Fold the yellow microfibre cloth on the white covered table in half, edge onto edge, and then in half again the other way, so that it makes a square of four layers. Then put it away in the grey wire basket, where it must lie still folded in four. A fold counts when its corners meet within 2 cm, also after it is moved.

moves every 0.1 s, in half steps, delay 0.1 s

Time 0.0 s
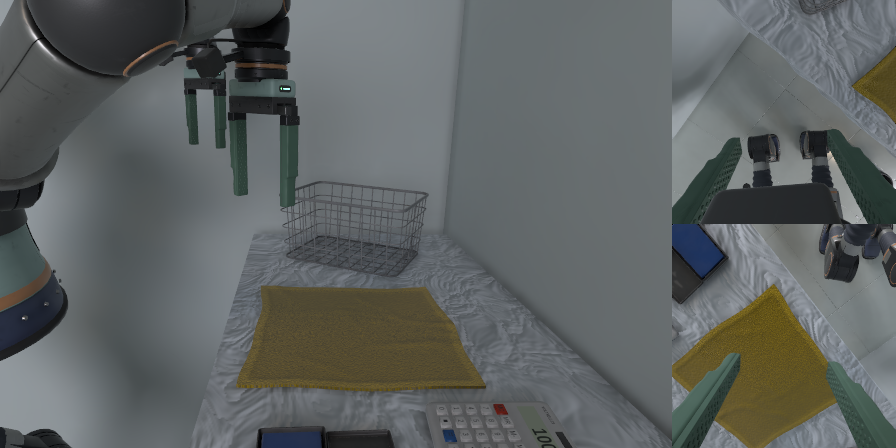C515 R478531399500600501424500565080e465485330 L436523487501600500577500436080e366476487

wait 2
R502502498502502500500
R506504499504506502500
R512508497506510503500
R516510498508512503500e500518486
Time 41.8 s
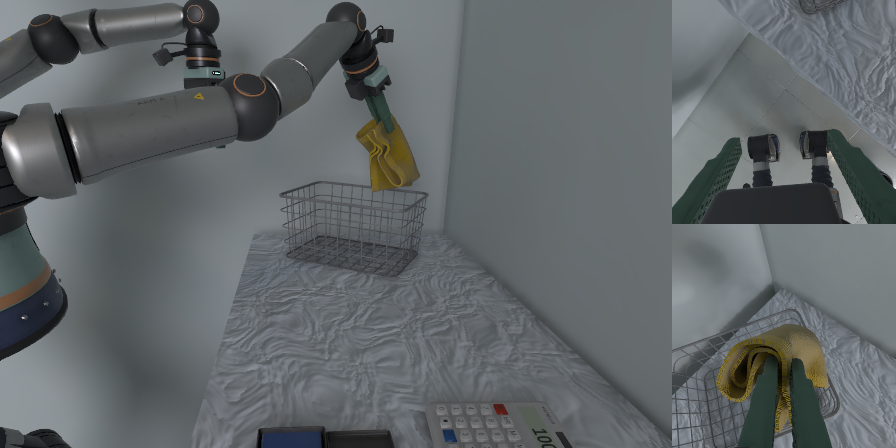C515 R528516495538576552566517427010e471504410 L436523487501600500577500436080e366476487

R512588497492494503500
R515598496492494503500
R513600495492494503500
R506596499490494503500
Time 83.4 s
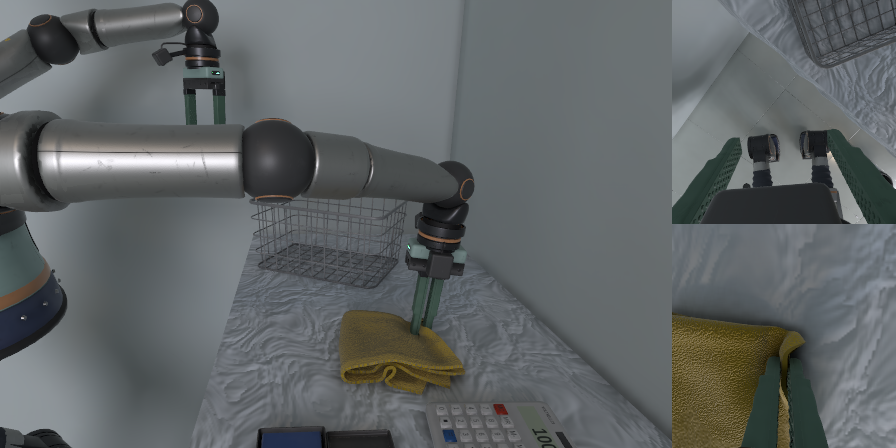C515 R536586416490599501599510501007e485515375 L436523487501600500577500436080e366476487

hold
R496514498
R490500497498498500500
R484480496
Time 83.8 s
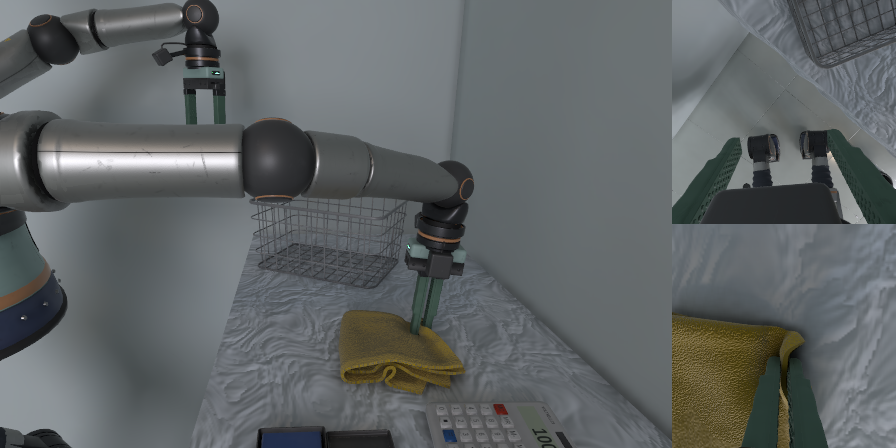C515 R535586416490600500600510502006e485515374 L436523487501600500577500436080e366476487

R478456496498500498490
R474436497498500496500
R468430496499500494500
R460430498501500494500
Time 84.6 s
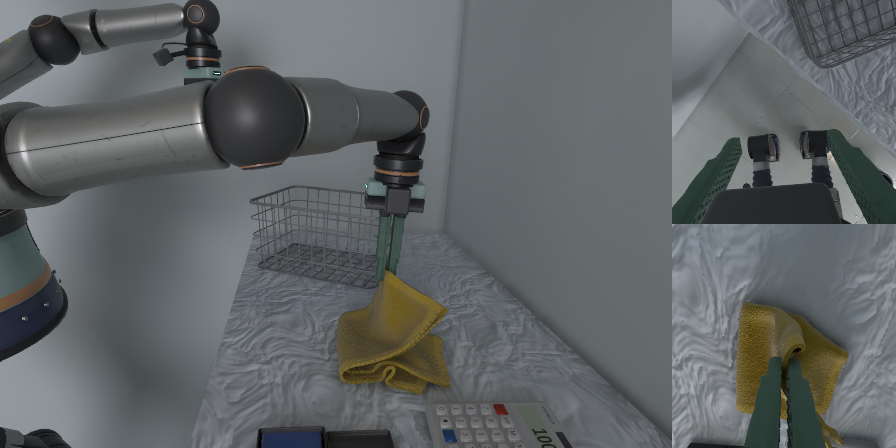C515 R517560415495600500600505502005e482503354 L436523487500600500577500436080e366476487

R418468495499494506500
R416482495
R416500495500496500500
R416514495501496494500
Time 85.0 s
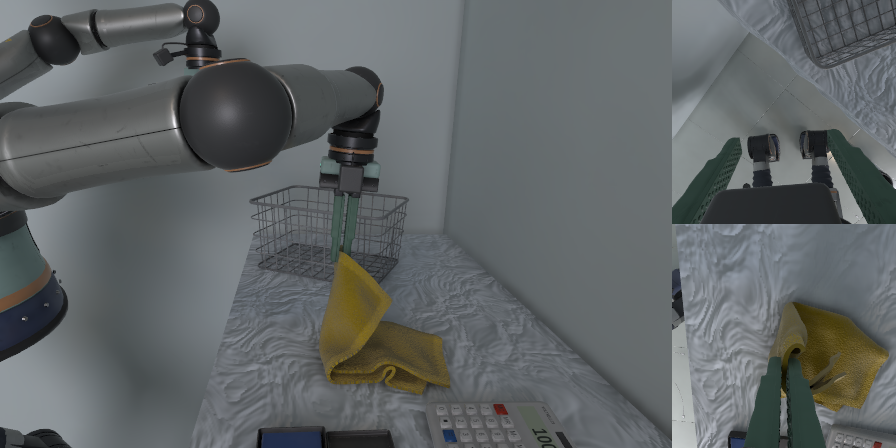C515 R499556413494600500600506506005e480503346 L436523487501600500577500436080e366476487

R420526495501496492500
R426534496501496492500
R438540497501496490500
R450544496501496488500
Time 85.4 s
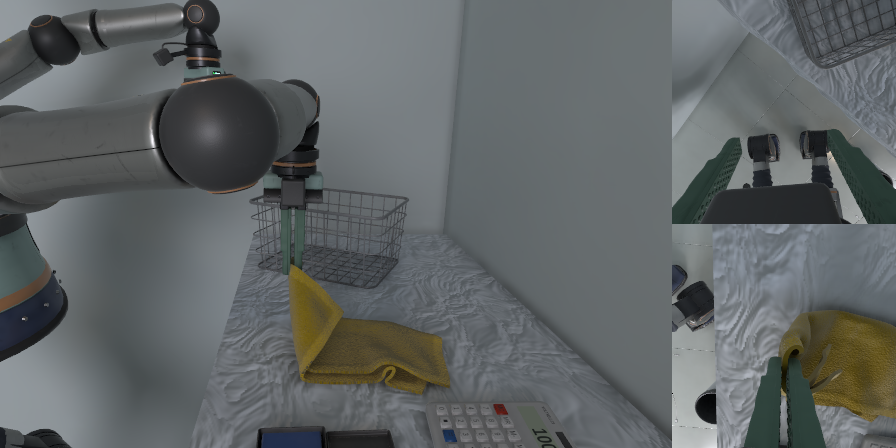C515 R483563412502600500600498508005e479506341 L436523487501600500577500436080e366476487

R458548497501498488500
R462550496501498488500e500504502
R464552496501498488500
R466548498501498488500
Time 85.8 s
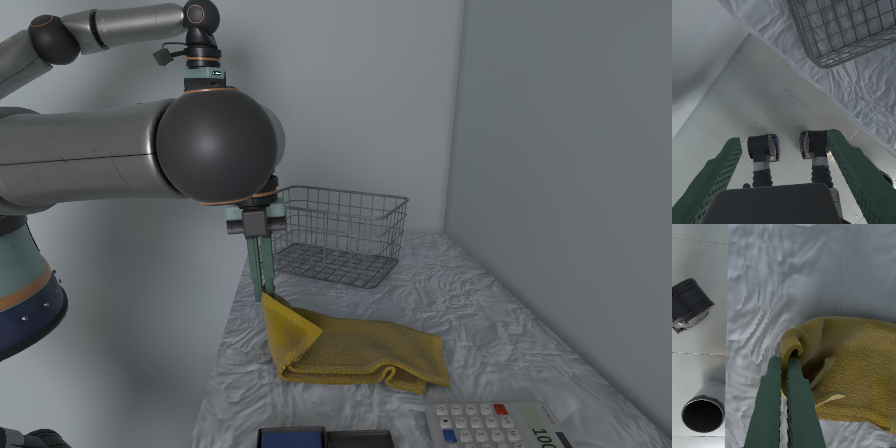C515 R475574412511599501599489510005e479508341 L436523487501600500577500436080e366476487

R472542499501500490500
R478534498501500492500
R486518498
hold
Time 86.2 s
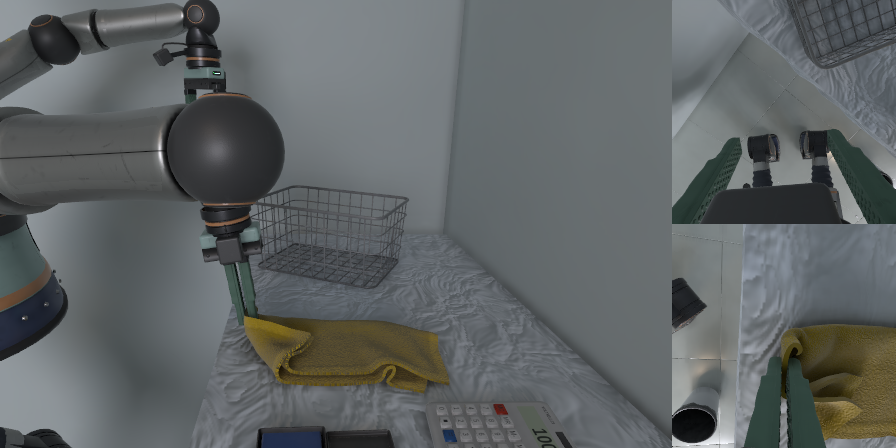C515 R470581411517599502598483510005e480509343 L436523487501600500577500436080e366476487

hold
hold
R502500498496506498500
R502498498492512497500
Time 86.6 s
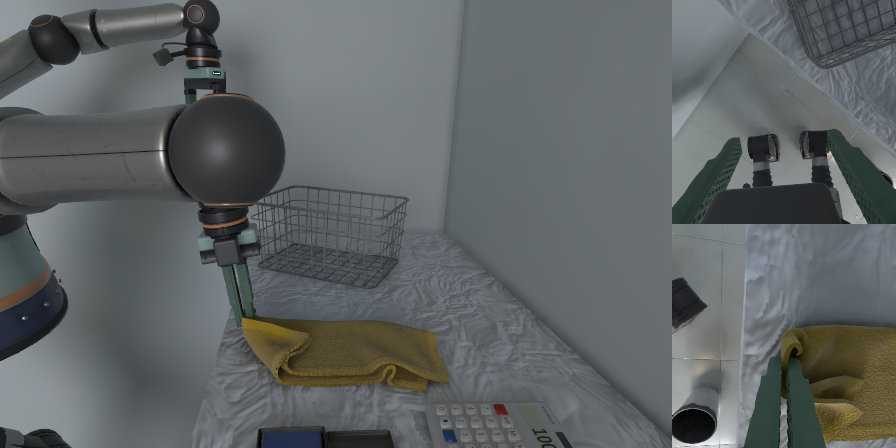C515 R470581411517599500598483509005e480509344 L436523487501600500577500436080e366476487

R502496498488520497500
R502496498486526496500
R502496496486528496500
R500494496487528494500e507482541
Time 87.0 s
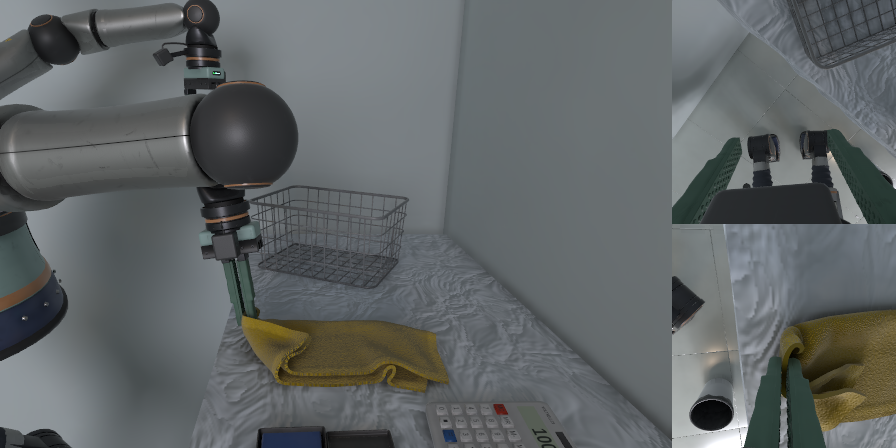C515 R470580410518598488598481493005e482506352 L436523487501600500577500436080e366476487

R500494496485530494500
R500494498484530496500
R500496496486530496500
R500496496486528496500
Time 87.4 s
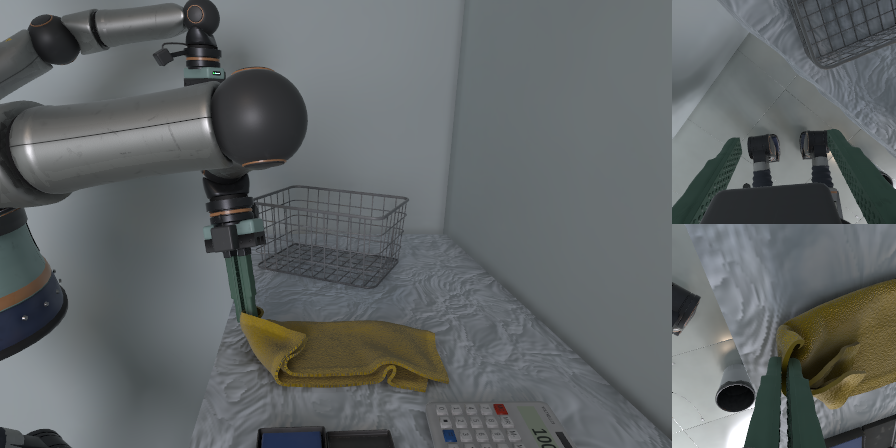C515 R470579410517595473593476474005e483503361 L436523487501600500577500436080e366476487

R498496496484528496500
R498494498486526496500
R500494498490522497500e497490528
R500496498492516497500
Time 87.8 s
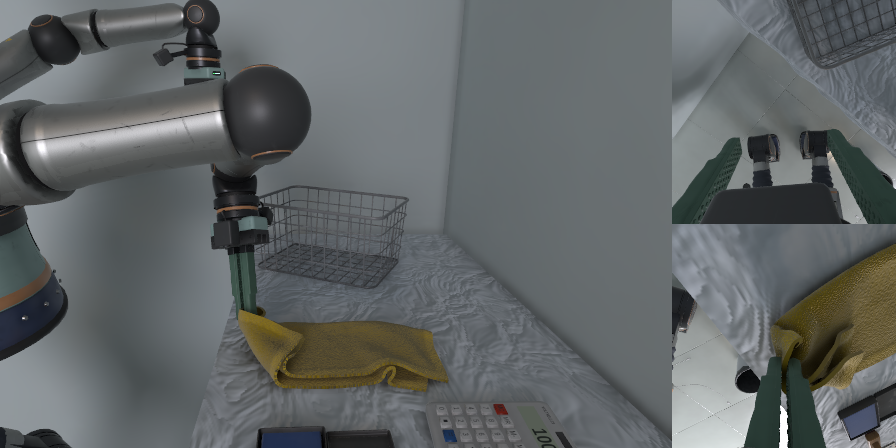C515 R470578409513591461586470459005e483502368 L436523487501600500577500436080e366476487

hold
hold
hold
hold
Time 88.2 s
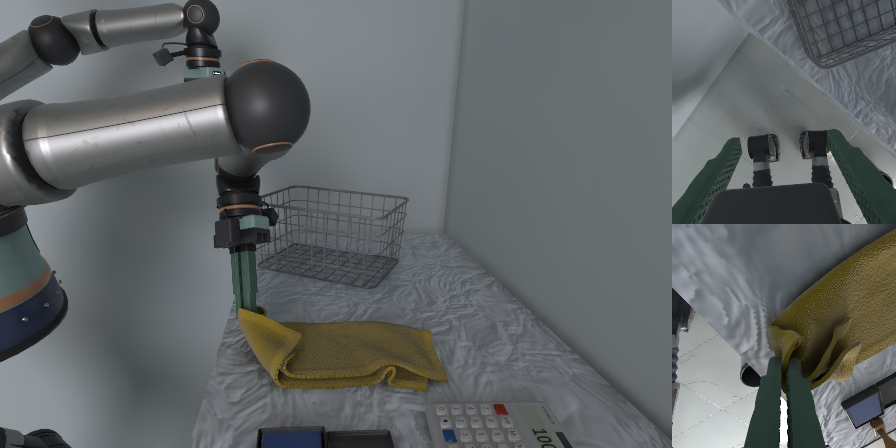C515 R470578409513590459585469457005e483501369 L436523487501600500577500436080e366476487

R500504502504494502500
R498506502508486505500
R498510500513478508500
R498512500517470508500
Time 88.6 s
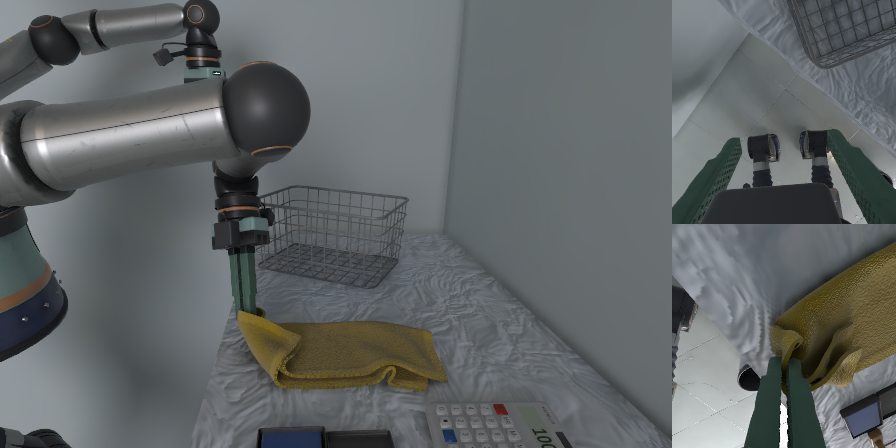C515 R470579409513593465590474464005e483502365 L436523487501600500577500436080e366476487

R496514502519464508500
R494516503519460510500
R494516503521460510500
R494514501521462510500
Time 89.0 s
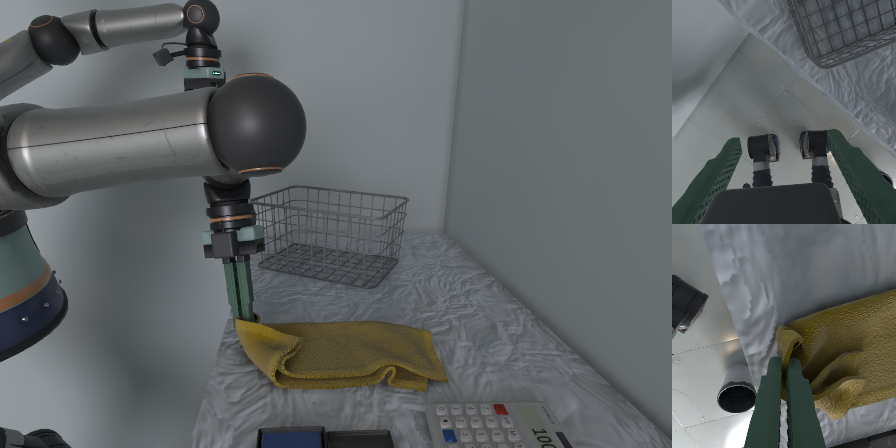C515 R469583410514598484598484488005e483506354 L436523487501600500577500436080e366476487

R494514501519464510500
R494512501517466510500
R496510502513474508500
R498506502508484505523
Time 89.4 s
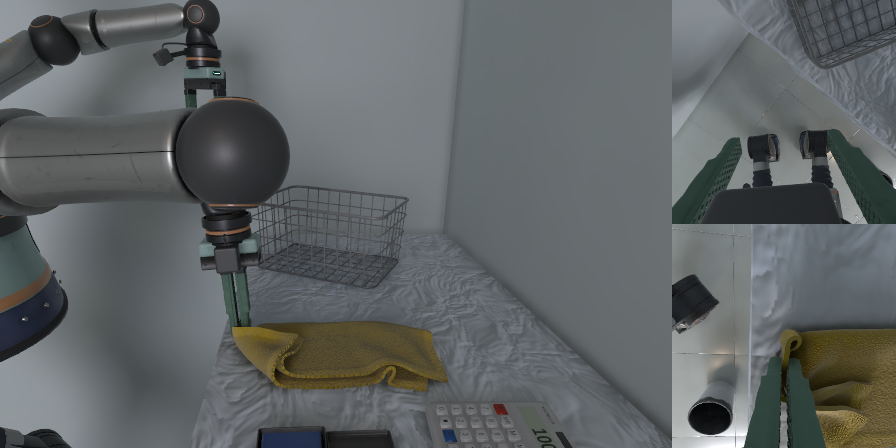C515 R468585410509600499599491510005e480511343 L436523487501600500577500436080e366476487

R498504500504492502500
hold
hold
hold
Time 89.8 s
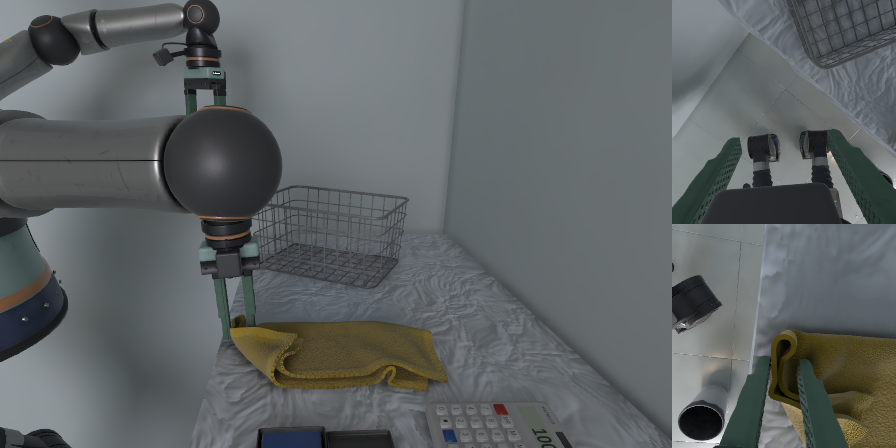C515 R467586410508600501599492514028e480511341 L436523487501600500577500436080e366476487

hold
hold
hold
hold
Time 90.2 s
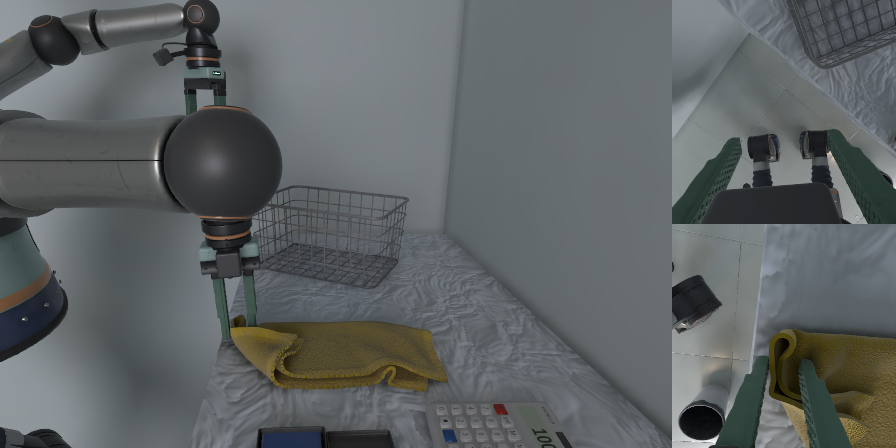C515 R467586410508600501599492514028e480511341 L436523487501600500577500436080e366476487

hold
hold
hold
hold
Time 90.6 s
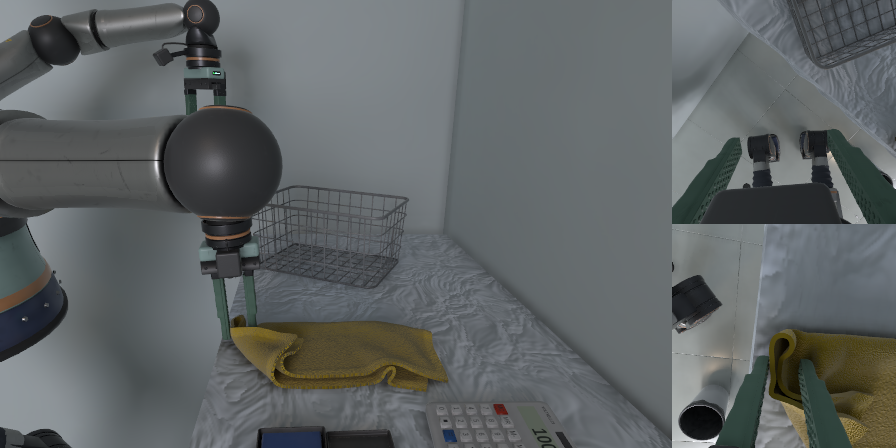C515 R467586410508600501599492514028e480511341 L436523487501600500577500436080e366476487

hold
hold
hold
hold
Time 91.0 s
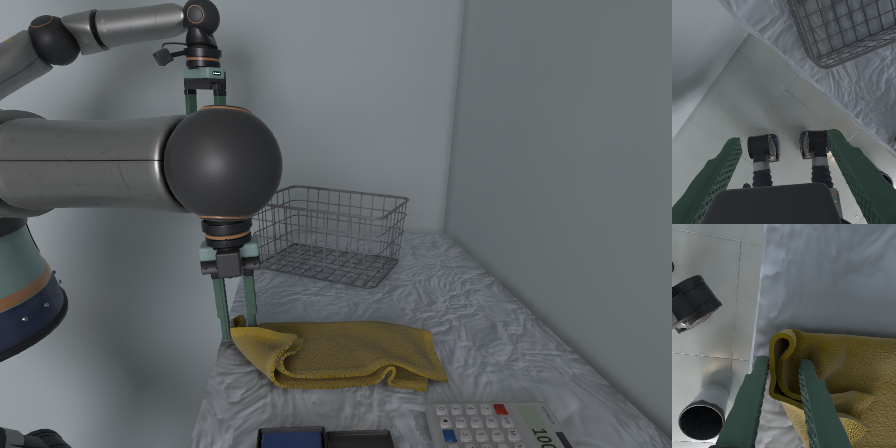C515 R467586410508600501599492514028e480511341 L436523487501600500577500436080e366476487

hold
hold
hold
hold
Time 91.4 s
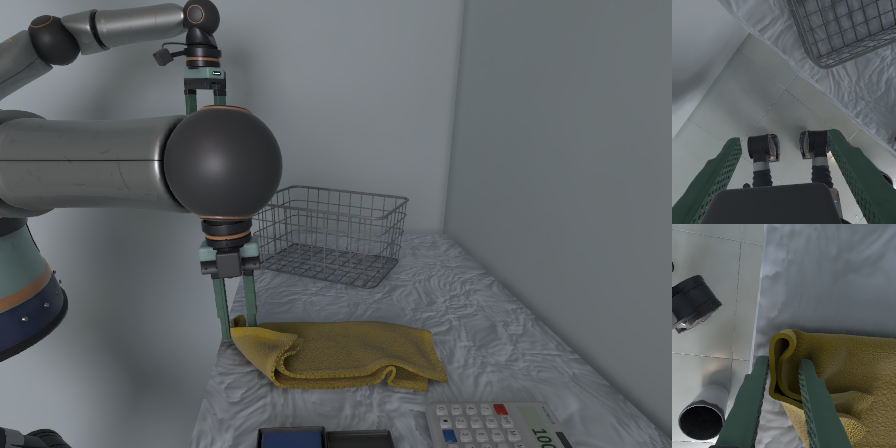C515 R467586410508600501599492514028e480511341 L436523487501600500577500436080e366476487

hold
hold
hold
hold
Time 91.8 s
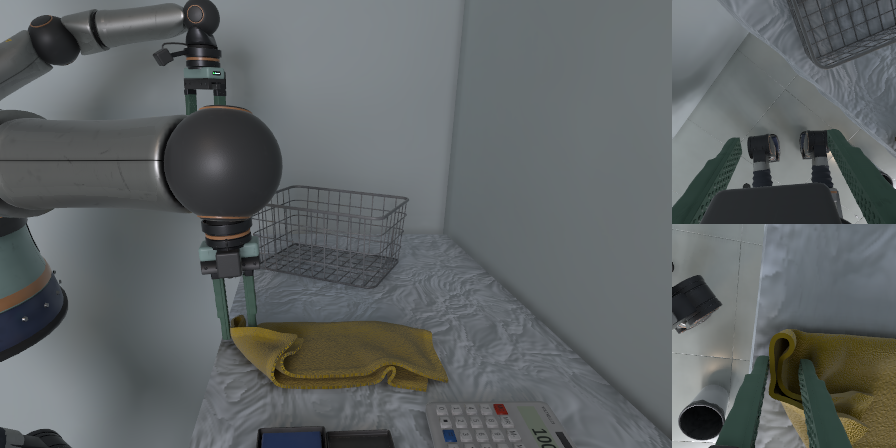C515 R467586410508600501599492514028e480511341 L436523487501600500577500436080e366476487

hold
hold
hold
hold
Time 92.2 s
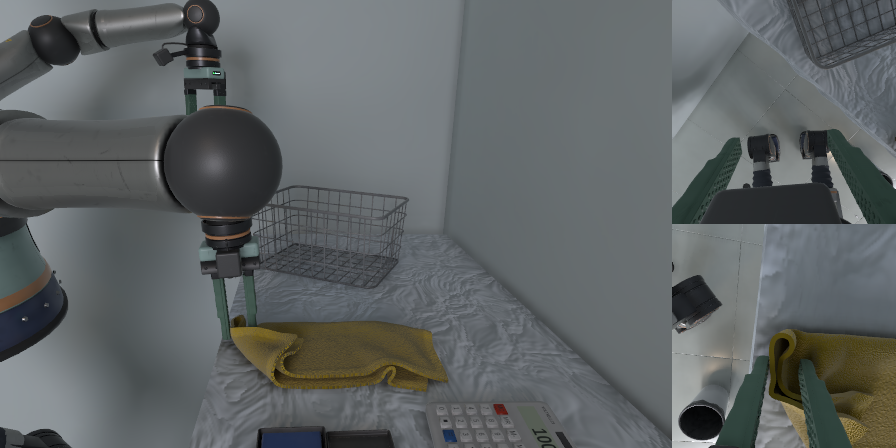C515 R467586410508600501599492514028e480511341 L436523487501600500577500436080e366476487

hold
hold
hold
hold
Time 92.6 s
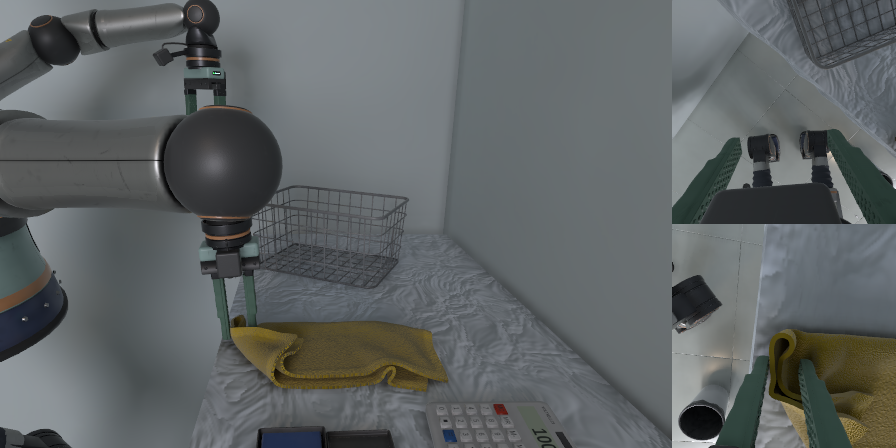C515 R467586410508600501599492514028e480511341 L436523487501600500577500436080e366476487

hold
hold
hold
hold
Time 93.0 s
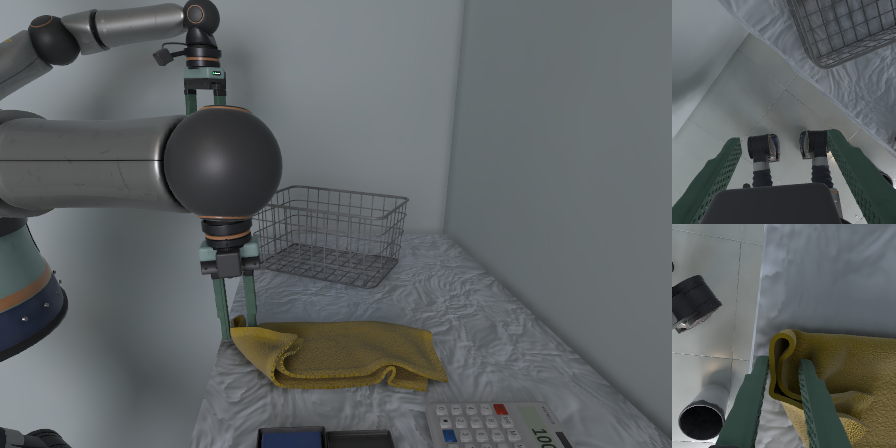C515 R467586410508600501599492514028e480511341 L436523487501600500577500436080e366476487

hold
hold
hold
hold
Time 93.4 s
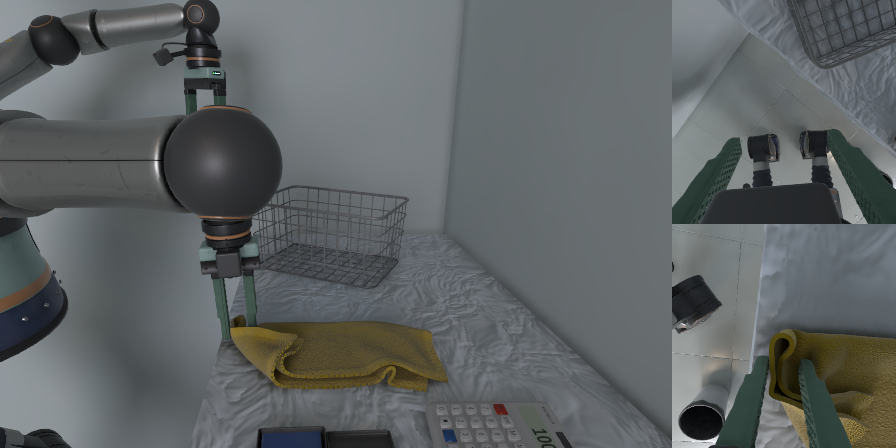C515 R467586410508600501599492514028e480511341 L436523487501600500577500436080e366476487

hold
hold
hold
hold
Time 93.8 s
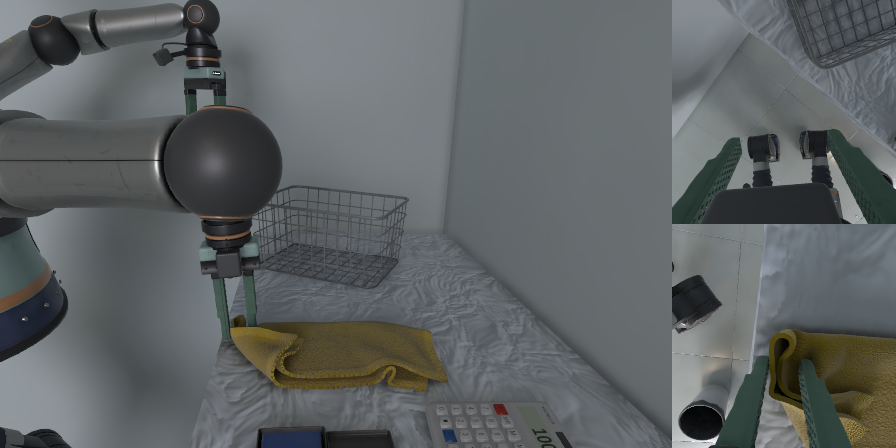C515 R467586410508600501599492514028e480511341 L436523487501600500577500436080e366476487

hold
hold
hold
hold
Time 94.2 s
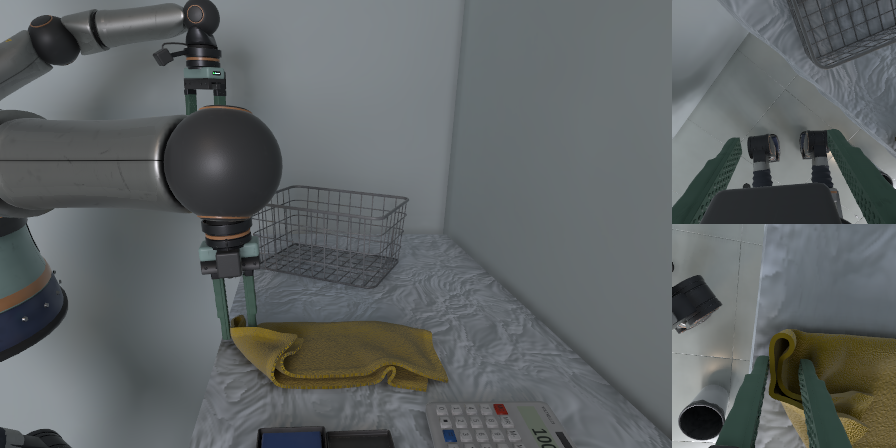C515 R467586410508600501599492514028e480511341 L436523487501600500577500436080e366476487

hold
R500500498
R501500490
R500500480
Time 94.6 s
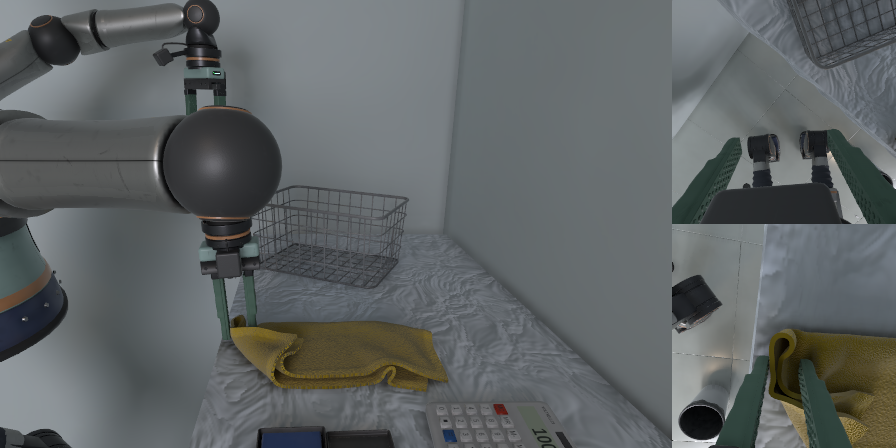C515 R468586409508600501599492514028e479512340 L436523487501600500577500436080e366476487

R501500474
R501500472
R501500472
R501500472
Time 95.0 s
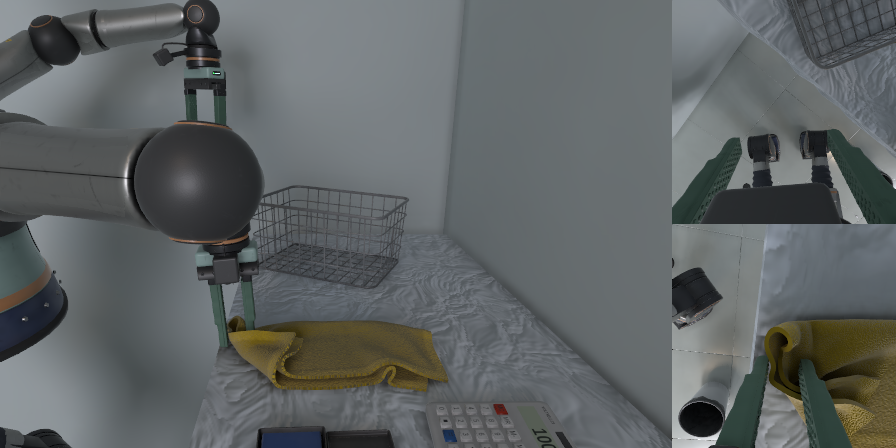C515 R468586403508600501599492514028e476515333 L436523487501600500577500436080e366476487

R501500474
R500500478
R499500488
hold
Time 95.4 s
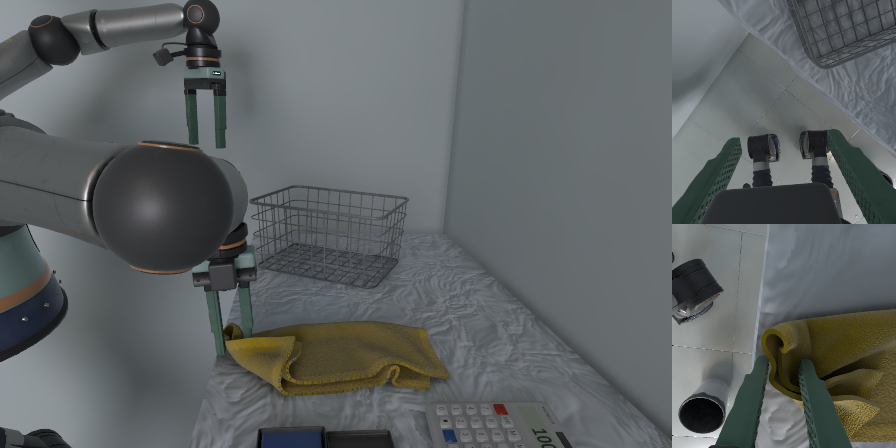C515 R468586399508600501599492514028e473517328 L436523487501600500577500436080e366476487

hold
R498482502500498504506
R495464506499494508513
R501458508497490510500
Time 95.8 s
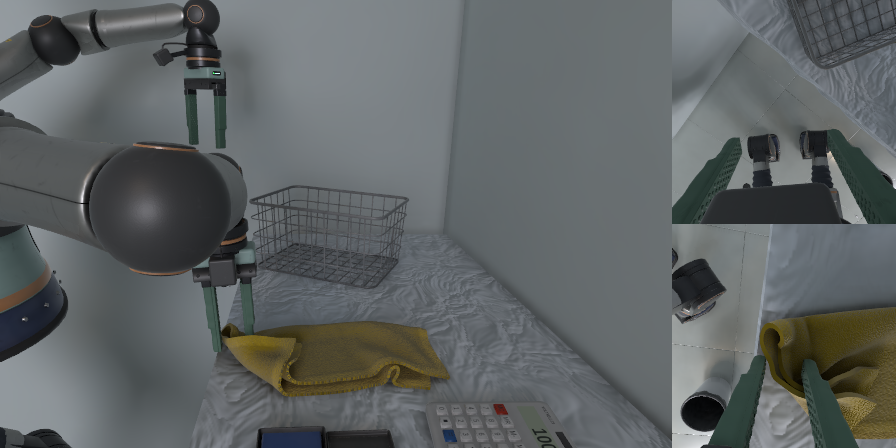C515 R467582399506600501599494516041e473516328 L436523487501600500577500436080e366476487

R509460507497484512504
R524470503499474508500
R538482500500462502505
R548492499500458500500
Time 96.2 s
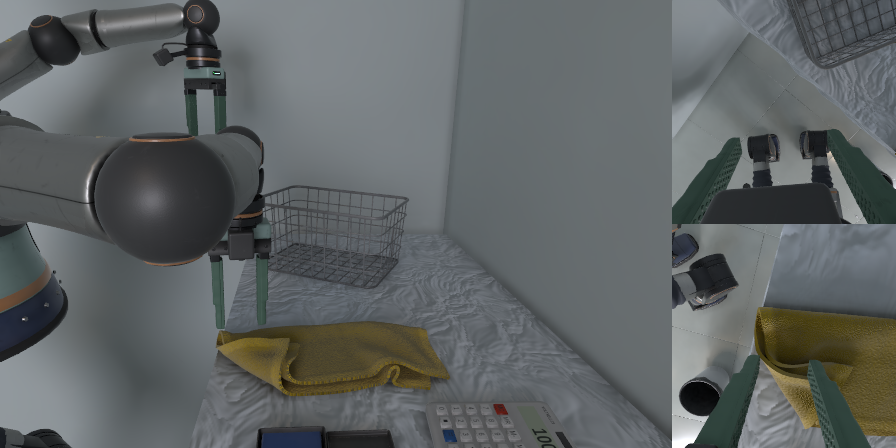C515 R472575400500600500594500535050e473515328 L436523487501600500577500436080e366476487

R551496498500458500503
R549496497500458500500
R545496497500462500500
R534496500500472500500
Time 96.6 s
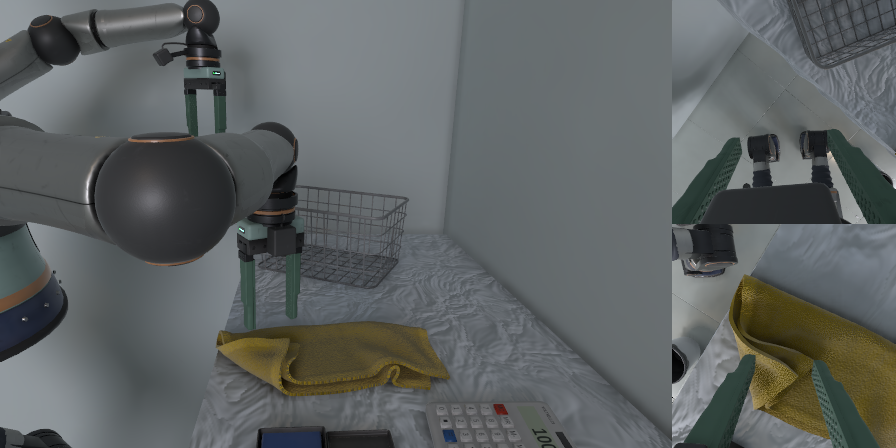C515 R483574399499600500579500562053e473515329 L436523487501600500577500436080e366476487

R522498500500482498500
R512498499500490498500
hold
hold
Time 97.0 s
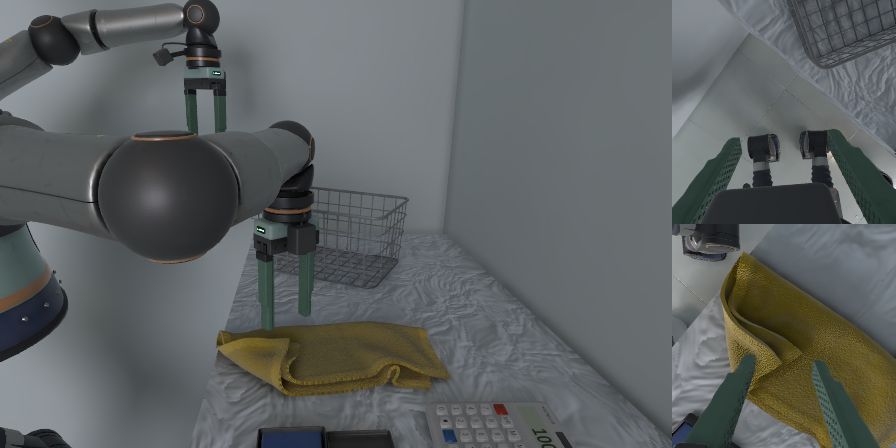C515 R486573399500600500573500568053e473515329 L436523487501600500577500436080e366476487

hold
R517502506500508500503
R537506510500516500504e508486517
R559508515498526500500e515478528
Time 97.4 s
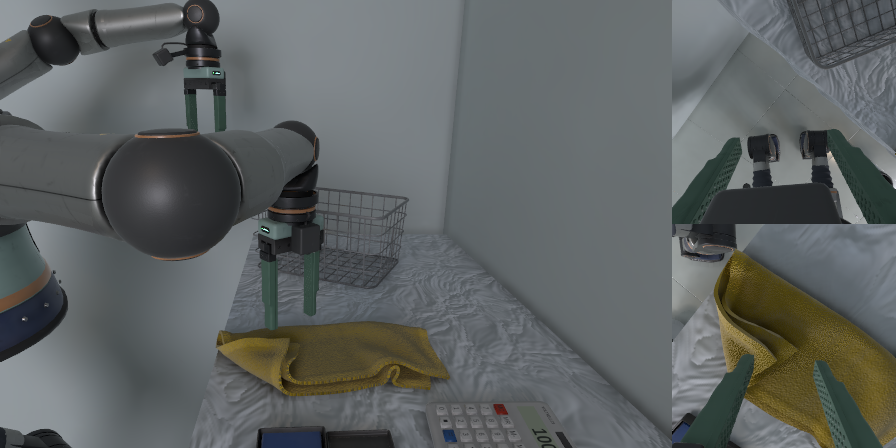C515 R490574401500600500577500564057e474514331 L436523487501600500577500436080e366476487

R576508519498534500500
R588512522500538500500
R588516522500538500500
R573526516500534498500
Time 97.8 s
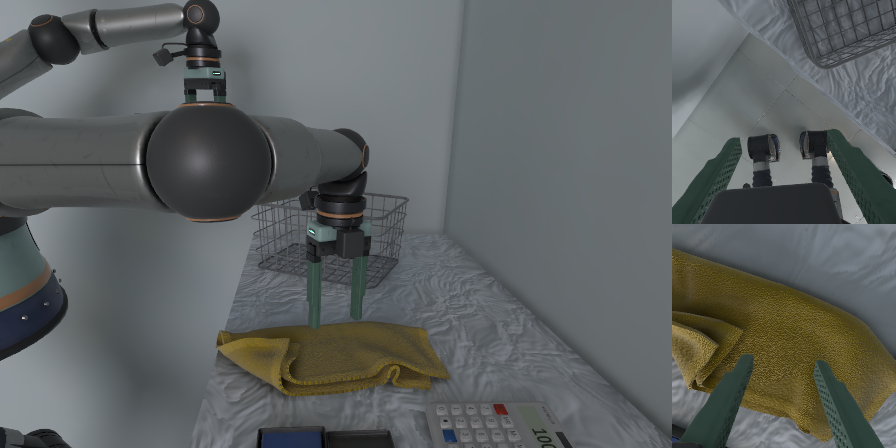C515 R508577405499600499591501541057e479510341 L436523487501600500577500436080e366476487

R553536510500528498500
R532536504500520498500
R516532502500510498500
R506530501
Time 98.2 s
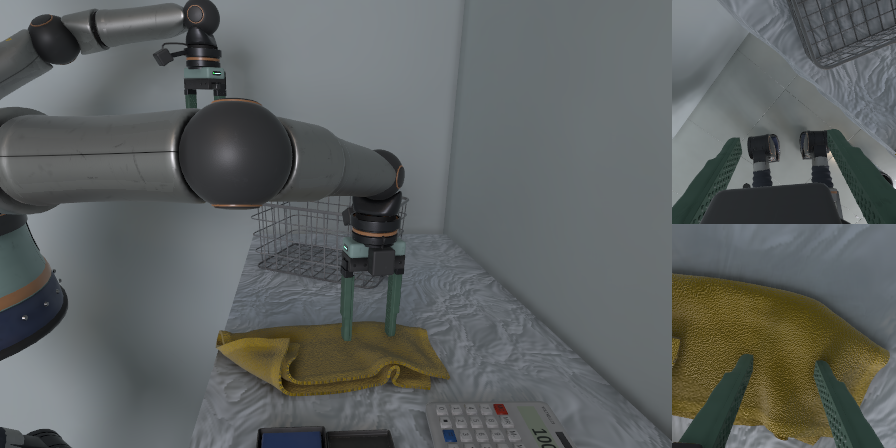C515 R516584407500600500596500526056e481510346 L436523487501600500577500436080e366476487

R500526500
R500516498
R500514498
R498514498500500502503
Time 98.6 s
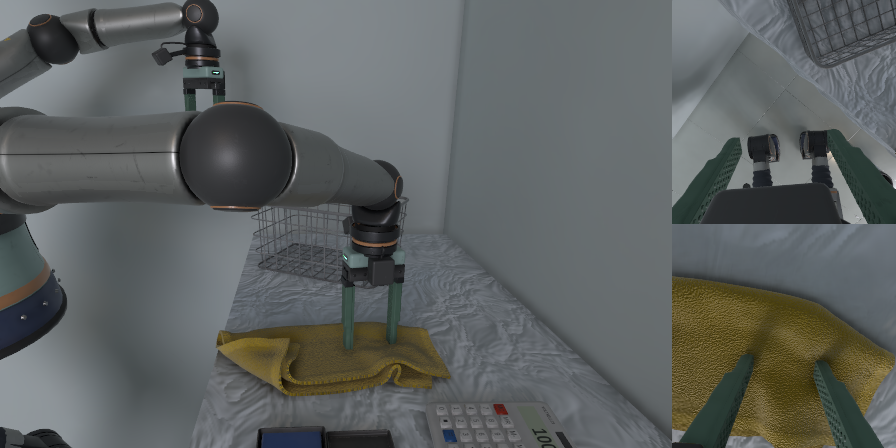C515 R516586407501600500597499526056e481511346 L436523487501600500577500436080e366476487

R498512498500500502503
hold
R500514498500500504500
hold
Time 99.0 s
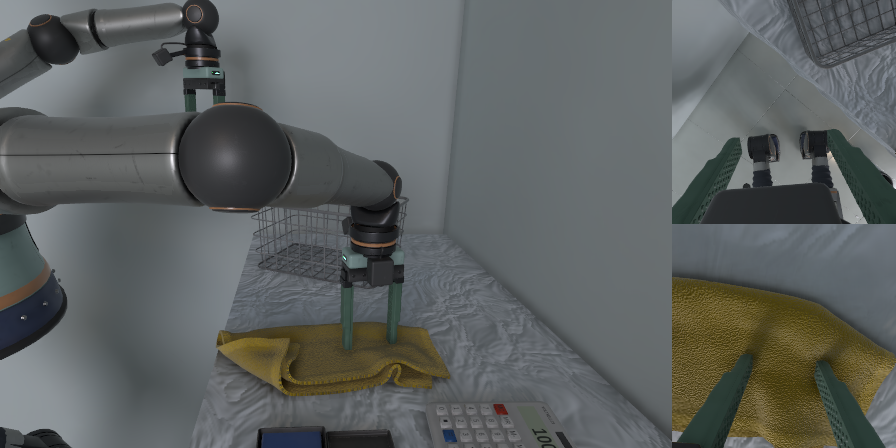C515 R516586407501600500597499526058e481511346 L436523487501600500577500436080e366476487

hold
R515512506
R533512514
R546514521e513494550
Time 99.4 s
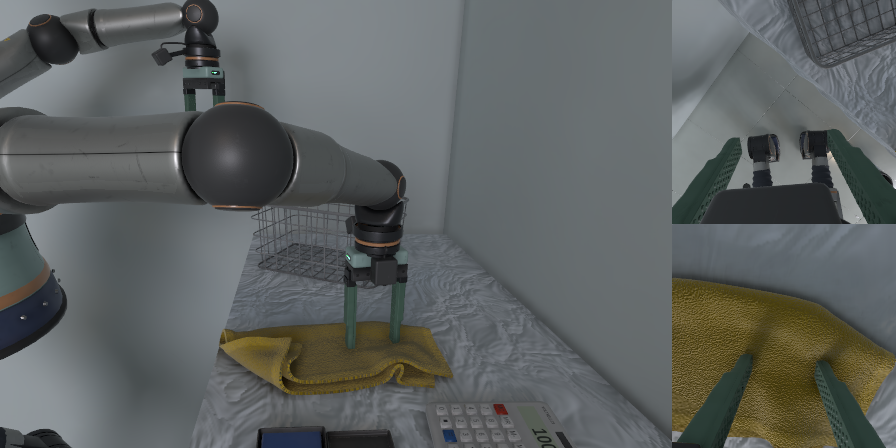C515 R519586408501600501597499526058e482511349 L436523487501600500577500436080e366476487

R550514522e514494558
R548514521
R536510516
R519494508
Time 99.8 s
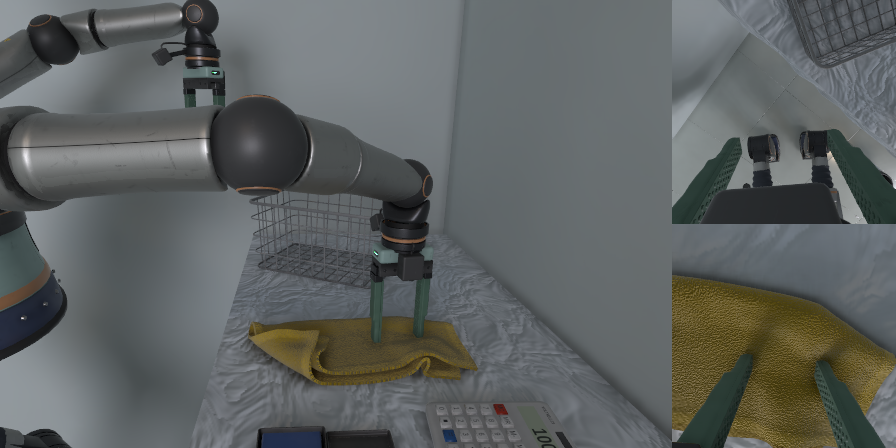C515 R528586413501600501597499526058e484510359 L436523487501600500577500436080e366476487

R504474500
R490456497500496500497
R477452493500490500500
R457464491500476502500
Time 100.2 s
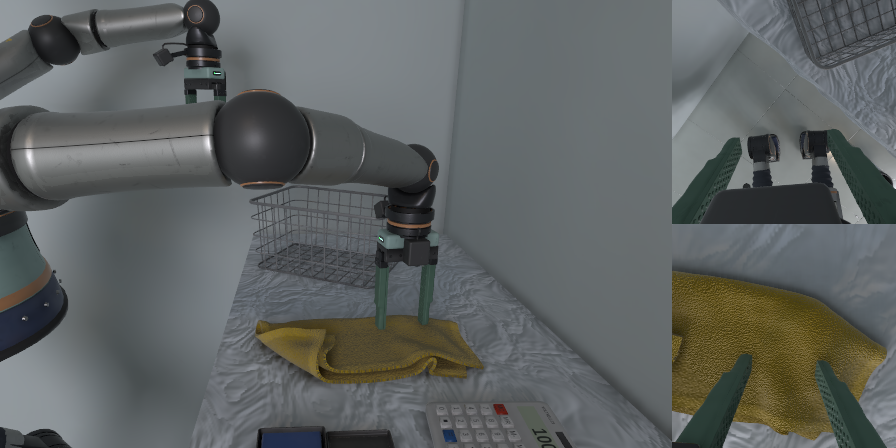C515 R527578413501600500596499529059e483507356 L436523487501600500577500436080e366476487

R439478487500462502500
R427486484500456500500
R422488481500454500500
R426490482500456502500
